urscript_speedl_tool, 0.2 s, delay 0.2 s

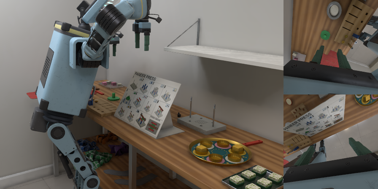R 3 161 1541, 0 100 0, 37 0 -93, 110. L -203 273 2082, 0 100 1, -72 1 -69, 42. Base. Camera 603, 0 25 97, 100 -2 0

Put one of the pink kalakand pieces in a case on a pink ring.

speedl(in_tool([0.000, 0.000, 0.000, 0.00, 0.00, 0.00]), a=5) # right
rq_move(0) # right
speedl(in_tool([0.000, 0.000, 0.000, 0.00, 0.00, 0.00]), a=5) # left
rq_move(157) # left
set_base([-0.008, 0.100, 0.05])
